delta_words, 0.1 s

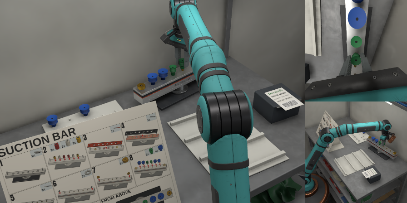R 81 723 1246, -1 100 4, -79 -3 61, 26. Base. Camera 849, -3 59 81, 100 4 0

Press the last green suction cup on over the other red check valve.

R down 7 tipaway 0 close 26 B500500500
